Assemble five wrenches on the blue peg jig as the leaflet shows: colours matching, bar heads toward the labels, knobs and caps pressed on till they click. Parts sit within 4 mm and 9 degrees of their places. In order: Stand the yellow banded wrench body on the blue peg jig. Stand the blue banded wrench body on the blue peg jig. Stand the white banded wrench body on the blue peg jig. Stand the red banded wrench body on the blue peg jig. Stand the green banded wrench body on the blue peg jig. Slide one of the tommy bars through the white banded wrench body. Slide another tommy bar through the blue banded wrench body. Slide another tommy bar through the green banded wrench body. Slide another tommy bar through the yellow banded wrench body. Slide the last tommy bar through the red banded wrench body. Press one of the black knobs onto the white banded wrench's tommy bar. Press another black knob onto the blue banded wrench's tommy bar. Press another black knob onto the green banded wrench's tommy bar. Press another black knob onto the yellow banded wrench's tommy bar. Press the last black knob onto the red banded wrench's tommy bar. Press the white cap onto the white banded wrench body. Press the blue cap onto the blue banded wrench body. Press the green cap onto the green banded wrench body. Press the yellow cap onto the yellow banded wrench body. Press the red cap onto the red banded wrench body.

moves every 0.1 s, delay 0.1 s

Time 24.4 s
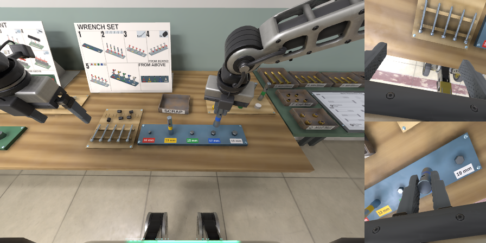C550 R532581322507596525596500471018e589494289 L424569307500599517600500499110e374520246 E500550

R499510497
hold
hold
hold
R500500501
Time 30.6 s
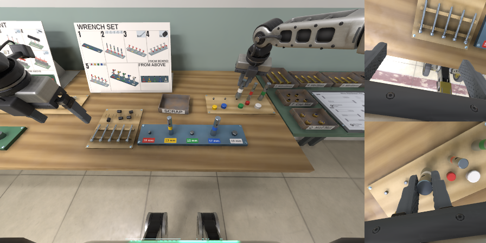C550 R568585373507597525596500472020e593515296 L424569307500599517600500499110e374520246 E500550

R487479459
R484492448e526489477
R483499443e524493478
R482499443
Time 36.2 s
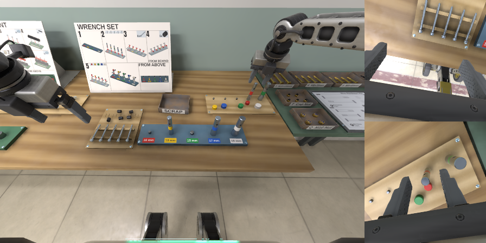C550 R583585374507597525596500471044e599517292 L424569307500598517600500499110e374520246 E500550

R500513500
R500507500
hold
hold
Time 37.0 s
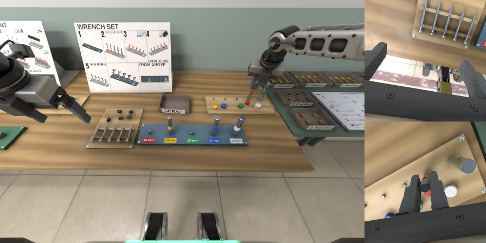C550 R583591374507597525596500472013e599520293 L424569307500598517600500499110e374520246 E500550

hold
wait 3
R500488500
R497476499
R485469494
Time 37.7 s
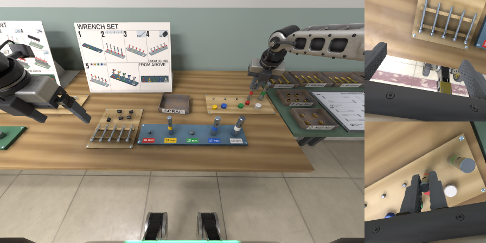C550 R582589374507597525596500472013e599519293 L424569307500599517600500499110e374520246 E500550

R469472488
R454482484e492481500
R445493480e487484504
R441499479e483488507
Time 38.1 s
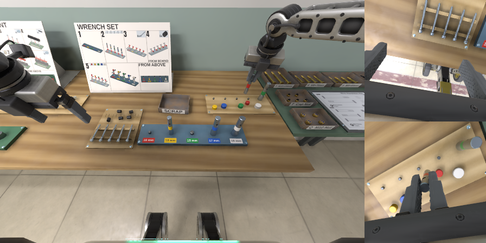C550 R571578369507596525596500472013e598512292 L424569307500598517600500499110e374520246 E500550

R441500479e479490509
R441500479e475491510
R441500478e472492510
R440500478e468493511
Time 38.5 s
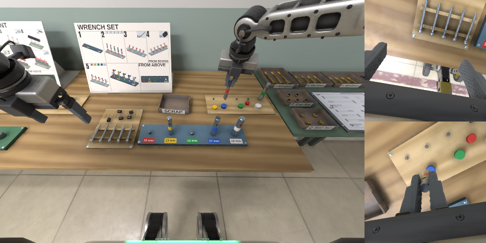C550 R543578359508596525596500472013e586506297 L424569307500599517600500499110e374520246 E500550

R440499478e465493510
R441500478e463495509
R441500478e460497508
R441500479e457499507
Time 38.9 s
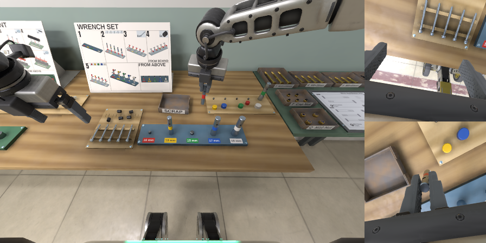C550 R520578351508597525596500472013e575504300 L424569307500599517600500499110e374520246 E500550

R441500479e455500504
R441500479e453501501
R441500478
R442499476
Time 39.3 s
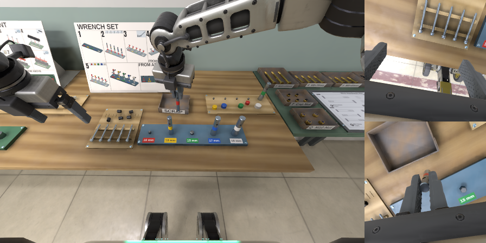C550 R492578341508597525596500472013e550504302 L424569307500599517600500499110e374520246 E500550

R446500472
R462502465
R481506461
R494511473
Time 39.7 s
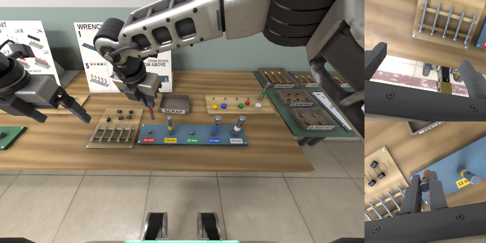C550 R474579330508597525596499472013e537506299 L424569307500599517600500499110e374520246 E500550

R498515488
R500511497
hold
hold
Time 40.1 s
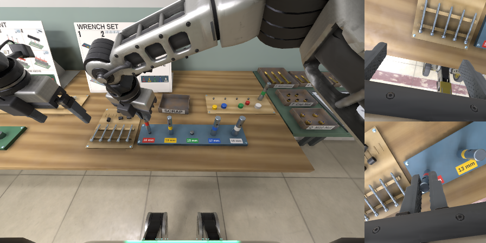C550 R472584322507597525596500472013e535506299 L424569307500599517600500499110e374520246 E500550

hold
R500500500
R500502500
R500505500
R501506501
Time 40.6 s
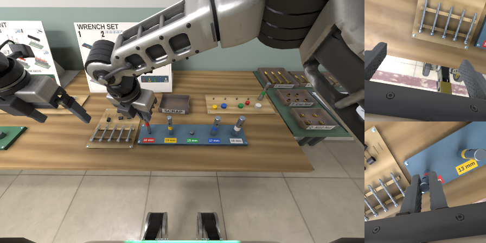C550 R472585322507597525596500472013e535507299 L424569307500598517600500499110e374520246 E500550

R501506501
R501505500
R500505499
R501506500
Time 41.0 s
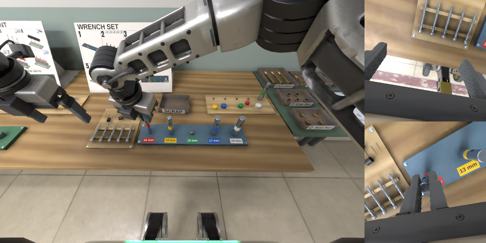C550 R472587322507597525596501472013e535508300 L424569307500598517600500499110e374520246 E500550

R500506500
R500505500
hold
hold
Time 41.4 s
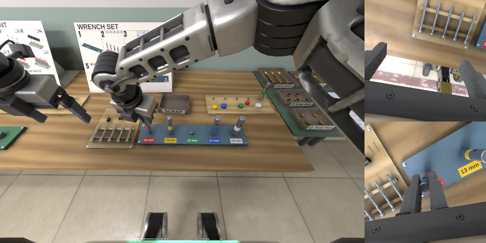C550 R472589322507597525596500472013e535509300 L424569307500598517600500499110e374520246 E500550

R501501500500500500532
hold
hold
hold
hold
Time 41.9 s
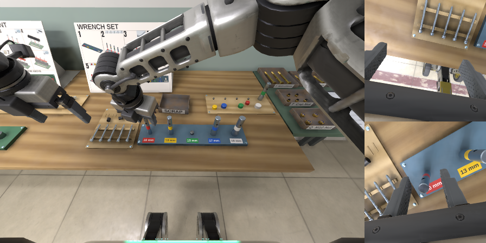C550 R472589322507597525596500472045e535509300 L424569307500599517600500499110e374520246 E500550

hold
R500487500
R502475501
R515469507
R532473513e532480501
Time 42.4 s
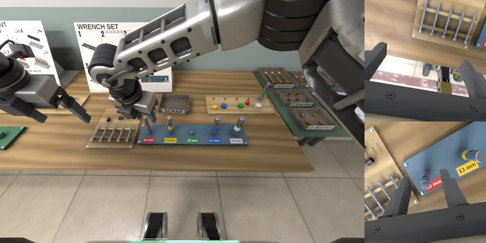C550 R473584322507597525596500472045e536506299 L424569307500598517600500499110e374520246 E500550

R547483520e544483502
R556494523
R560499525
R560500525
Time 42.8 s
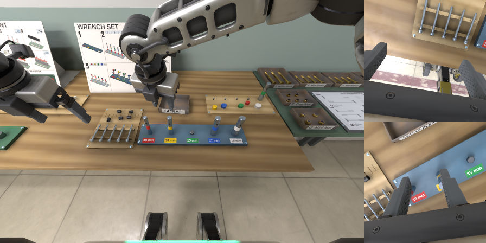C550 R490576330507597525596501472045e553500300 L424569307500599517600500499110e374520246 E500550

R560500525
R560501524
R560500524e545502489
R560500524e540503488
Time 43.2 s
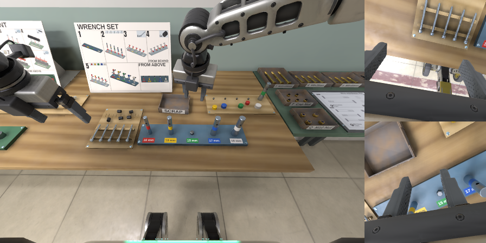C550 R519576342507597525596501472045e580501297 L424569307500598517600500499110e374520246 E500550

R559499525e537506487
R560500525e534509487
R560501525e531510487
R560500525e527510488
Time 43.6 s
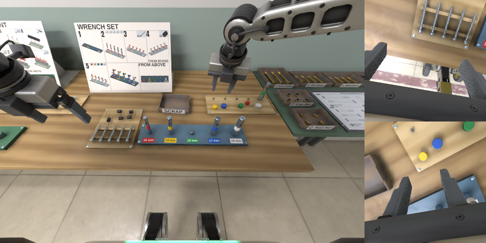C550 R545576352507597525596501472045e595505292 L424569307500599517600500499110e374520246 E500550

R560501524e522510489
R559502524e518511491
R559504525e514513494
R559505525e510514497
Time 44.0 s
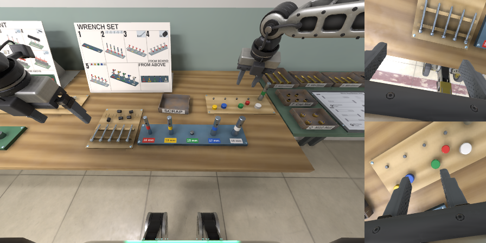C550 R570577363507597525596501472045e603510288 L424569307500599517600500499110e374520246 E500550

R555506523e505513500
R548505520
R535504515
R523503510
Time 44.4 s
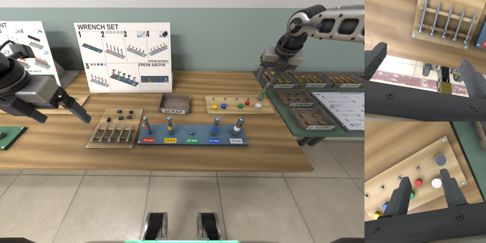C550 R590579371507597525596501472045e604514288 L424569307500598517600500499110e374520246 E500550

R511501505
hold
hold
hold
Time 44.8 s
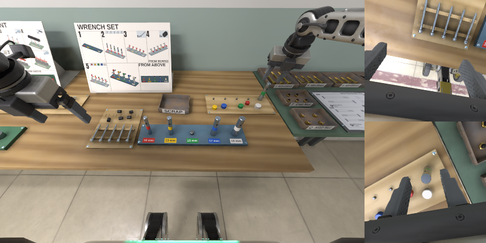C550 R597580374507597525596500472045e604516289 L424569307500598517600500499110e374520246 E500550

R500507500
R500514500
R500520500
R500521500
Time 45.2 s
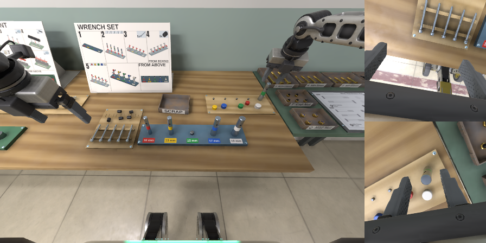C550 R597583374507597525596500472045e604517289 L424569307500598517600500499110e374520246 E500550

R499518500
R499514500
R500507500
hold
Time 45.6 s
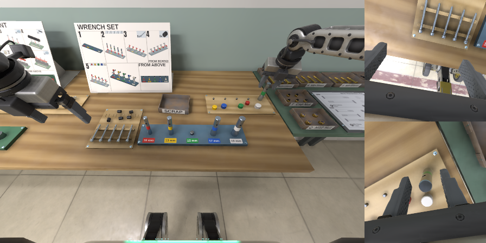C550 R596590374507597525596500472045e603521290 L424569307500598517600500499110e374520246 E500550

hold
R500500500
R500500500500500500460
R500500500500500500460
R500500500500500500467
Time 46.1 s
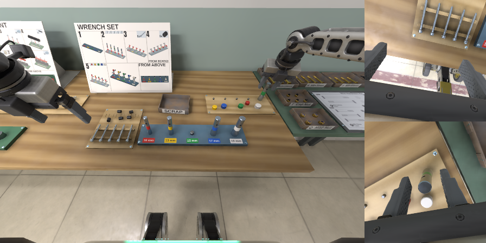C550 R597591374507597525596500472033e603521290 L424569307500598517600500499110e374520246 E500550

hold
hold
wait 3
R500488500
R497476499
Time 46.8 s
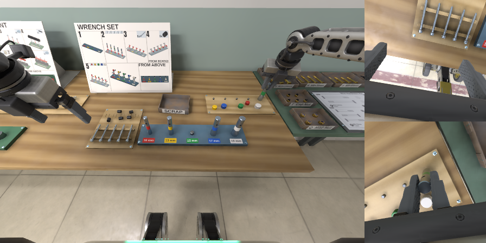C550 R597591373507597525596500472017e603521290 L424569307500598517600500499110e374520246 E500550

R484468493
R468471485
R454481478e502480493
R446493474e498482496
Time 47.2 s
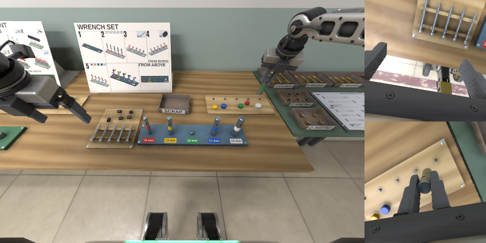C550 R587579369507596525596500472017e605515288 L424569307500599517600500499110e374520246 E500550

R442499472e494485500
R441500472e489487504
R441500471e485489507
R442500472e481489509
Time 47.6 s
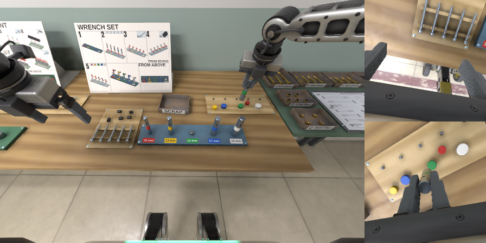C550 R560578356507596525596500472017e601507288 L424569307500599517600500499110e374520246 E500550

R442499472e477489511
R442500472e473490513
R441500472e469489513
R442499472
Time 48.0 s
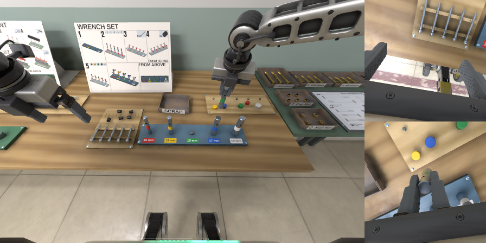C550 R535578344507596525596500472017e589502294 L424569307500598517600500499110e374520246 E500550

R443499470
R447500467
R463503461
R480506459
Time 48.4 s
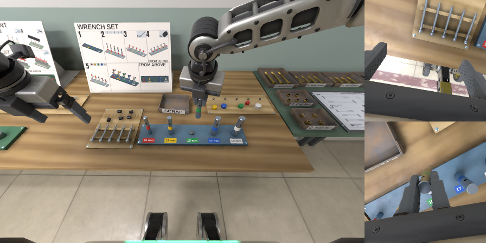C550 R514579330508596525596500472017e575499298 L424569307500599517600500499110e374520246 E500550

R492511471e493496500
R497515486
R500511496
hold
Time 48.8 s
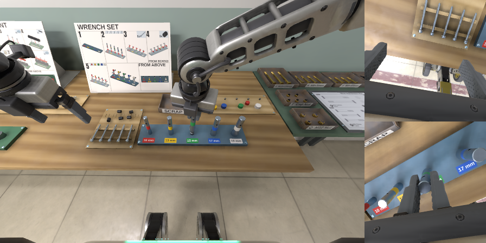C550 R512584322507597525596500472017e573499298 L424569307500599517600500499110e374520246 E500550

hold
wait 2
R500502500
R500504500
R500505500
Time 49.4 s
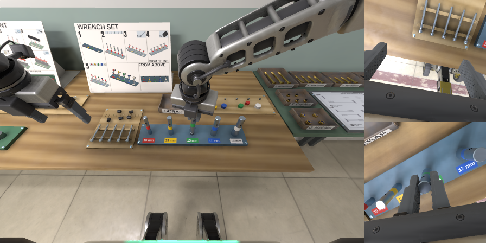C550 R512584322507597525596500472017e572500298 L424569307500598517600500499110e374520246 E500550

R501505500
R501506500
R500506500
R500506500
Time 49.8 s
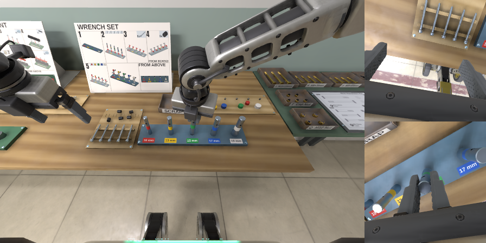C550 R512587322507597525596500472017e572501299 L424569307500598517600500499110e374520246 E500550

R500505500
R500504500
hold
hold
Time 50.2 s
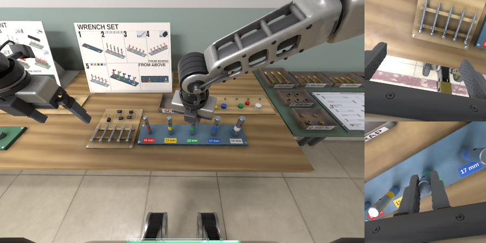C550 R512589322507597525596500472017e572502300 L424569307500598517600500499110e374520246 E500550

R500501500500500500528
hold
hold
hold
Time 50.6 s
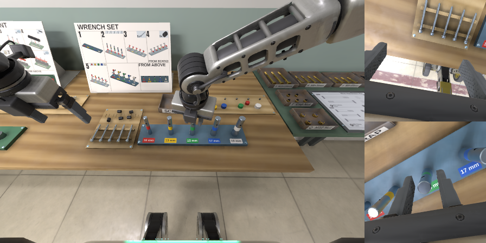C550 R512589322507597525596500472045e571502300 L424569307500598517600500499110e374520246 E500550

hold
hold
R500489500 L500500500500500500460
R503477500 L500500500500500500460
R514469498500499500500 L500500500500500500460
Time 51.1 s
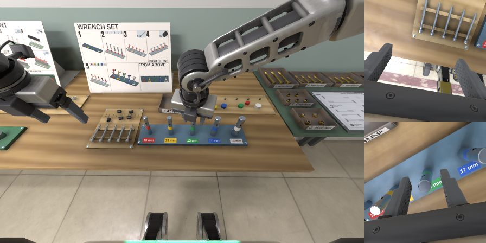C550 R512584322507597525596500472045e573500299 L424569307500599517600500499070e374520246 E500550

R528469495499498500500 L500500500500500500460
R544478492499496500500e547489476 L500500500500500500471
R555489490499495500500e556497471
R560495489498494500500e559505466
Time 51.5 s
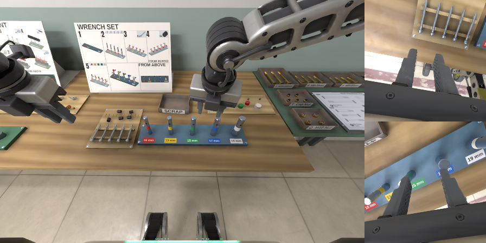C550 R526575319506597525597500476045e585496292 L424569307500599517600500499026e374520246 E500550

R560496490498494500500e558510461
R560496490499495500500
R560496489499495499500 L502501500
R561496489499494499500e549536447 L510510501498500500500
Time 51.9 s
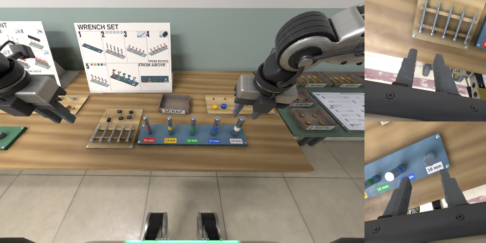C550 R551573315503597524599501484045e610500275 L424569307500598517600500499026e374520246 E500550

R561496489498494499500 L521522504496501500500e507493525
R561497489498495500500 L535535507494501500500e515487543
R560496490499495499500 L545544508493501500500e525484557
R556497491499495499500 L547546508493500500500e533487561
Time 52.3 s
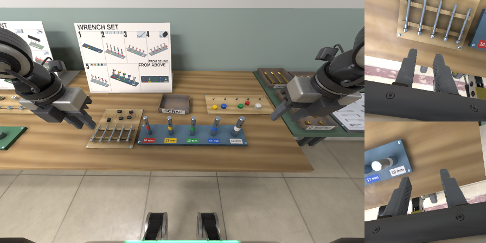C550 R580571310500597522600501494045e630520246 L437583310500600509600500498026e380515263 E500550

R549497492499495499500 L544543507493500500500e536497557
R536497494499497499500 L533533505495500500500
R525498496499498499500 L522522504497501499500
R513499498 L511510503
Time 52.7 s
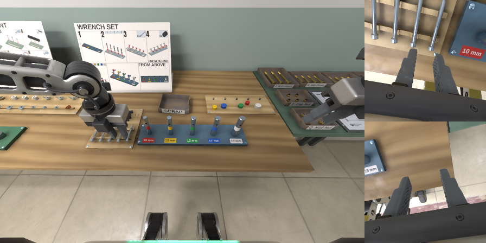C550 R596570307499598521600501499045e632531235 L452597312500600501600500497026e393515281 E500550

L504503501
L500500500500500500500
hold
L500501500
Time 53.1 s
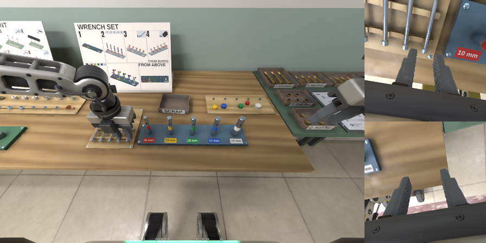C550 R597570307500598521600500499045e632531234 L453598312500600500600500497026e393515282 E500550

L500507500500499500500
L499515500
L499518500500499500500
L499515500500499500500
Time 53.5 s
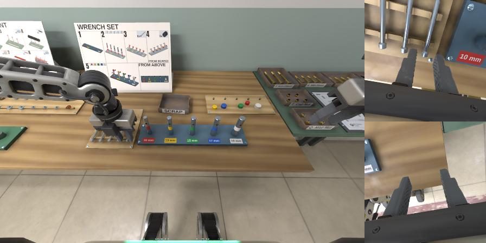C550 R597570307500598521600500499045e632531234 L453603312500600500600500498026e394518283 E500550

L500509500
hold
L500500500
hold
L500500500500500500474
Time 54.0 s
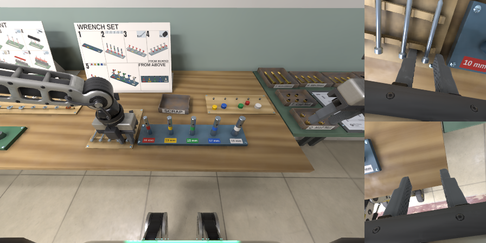C550 R597570307500598521600500499045e632531234 L453605312500600500600500499026e394519284 E500550

L500500500
hold
hold
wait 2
L501488498500500499500
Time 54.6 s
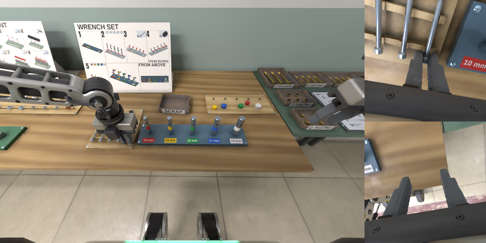C550 R597570307500598521600500499045e632531234 L453605312500600500600500499009e394519284 E500550

L503477492500500497500
L508471475500500495500
L516473459499500494500e488489483
L532478459500500493500e502489498
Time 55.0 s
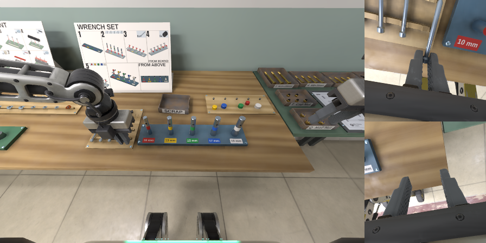C550 R597570307500598521600500499045e632531234 L455596305505600500600495499009e391517280 E500550

L547485468500500492500e517491516
L558493482499500492500e533493532
L564498493499500493500e545496540
L567500499499500493500e551498539
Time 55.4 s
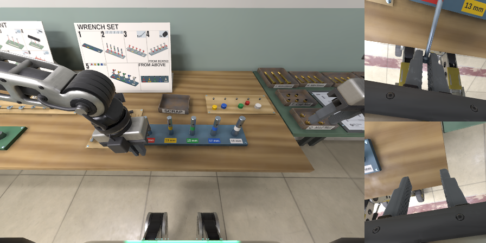C550 R597570307500598521600500499045e632531235 L475591294515599500599485499009e397512285 E500550

L568500500500500492500
L568499500500500492500
L568500500500500492500
L568500500500500492500e555507518
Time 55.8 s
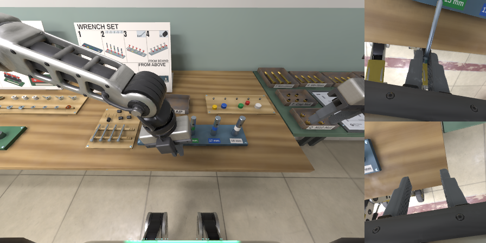C550 R597569307500598521600500499045e632531234 L507590293526597500597474499009e425514302 E500550

L568500500500500492500
L568499500500500492500
L567500500500500492500
L562499502501500493500
